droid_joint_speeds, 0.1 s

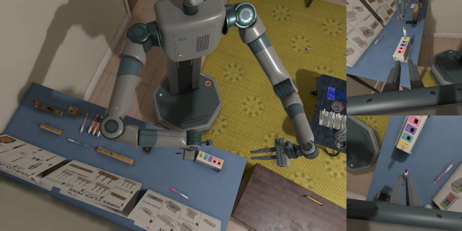R joints 85 32 -95 106 -97 91 5, 567 -161 165, -2 -11 -99, 94 -34 1, 9. L joints 49 26 -25 65 94 -103 99, 666 160 178, -21 -79 -58, -97 26 0, 20. Torso joints 761. Base. Camera 847 -242 1552, -33 4 -94, 23 97 -4

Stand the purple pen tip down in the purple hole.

[-0.10, 0.06, 0.22, 0.35, -0.32, -0.29, 1.56, 1.00, 0.00, 0.00, 0.00, 0.00, 0.00, 0.00, 0.00, 0.84, 0.000, 0.000, 0.000, 0.00]
